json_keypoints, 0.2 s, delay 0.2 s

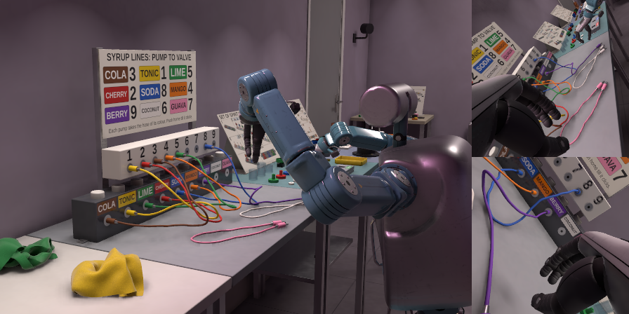R 551 -317 87, 26 -10 -96, 95 21 23, 25, tips 15 27 125, 24 66 125, 6 66 126. L 424 369 287, 9 -17 -98, -58 79 -19, 25, tips 15 -27 124, 24 -67 126, 6 -67 125. Base. Camera -127 1565 520, 44 -88 -18, -89 -45 0
{"right": {"points": [519.6, -305.2, 202.6, 529.3, -321.4, 82.0, 571.8, -312.0, 92.4], "thumb": [15.1, 26.7, 124.7], "index": [23.8, 66.5, 125.2], "middle": [6.4, 66.5, 125.6]}, "left": {"points": [413.8, 390.2, 405.2, 411.2, 387.3, 283.1, 437.2, 351.5, 291.8], "thumb": [15.1, -26.6, 124.5], "index": [23.5, -66.8, 125.6], "middle": [6.2, -66.7, 125.3]}, "base": [0.0, 0.0, 0.000]}

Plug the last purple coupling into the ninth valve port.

{"right": {"points": [518.0, -305.5, 203.8, 524.5, -322.2, 83.0, 567.5, -315.8, 92.7], "thumb": [15.3, 26.8, 124.7], "index": [23.9, 67.0, 125.2], "middle": [6.3, 66.8, 125.8]}, "left": {"points": [413.0, 390.0, 405.7, 410.6, 387.0, 283.7, 436.5, 351.4, 292.3], "thumb": [15.2, -26.1, 124.7], "index": [23.5, -66.7, 125.7], "middle": [6.2, -66.2, 125.5]}, "base": [-0.4, -0.1, 0.000]}
